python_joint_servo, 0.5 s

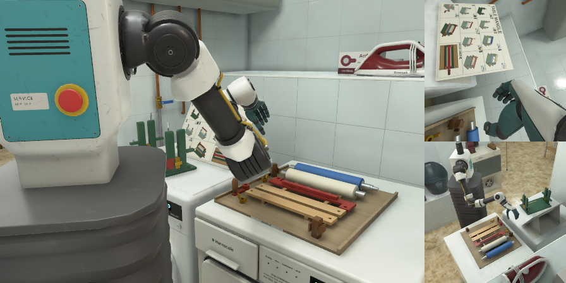R joints 18 31 98 -2 -70 3, 528 -500 1055, 11 -51 -85, 97 -12 20, 57, tips 15 11 124, 21 82 125, 4 83 125, -12 83 121, -28 85 109. Torso joints 443. Base. Camera -577 -191 1306, 96 -11 -26, -12 -99 -2
arm.servo_j([0.310, 0.541, 1.713, -0.033, -1.222, 0.046])
arm.gripper.move(0.057)
arm.move_thumb(0.015, 0.011, 0.124)
arm.move_index(0.021, 0.082, 0.125)
arm.move_middle(0.004, 0.083, 0.125)
arm.move_ring(-0.012, 0.083, 0.121)
arm.move_little(-0.028, 0.085, 0.109)
torso.move(0.443)
base.move(0.000, 0.000, 0.000)

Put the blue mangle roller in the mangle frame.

arm.servo_j([0.221, 0.775, 1.548, 0.167, -1.146, 0.447])
arm.move_index(0.021, 0.083, 0.125)
arm.move_ring(-0.012, 0.083, 0.122)
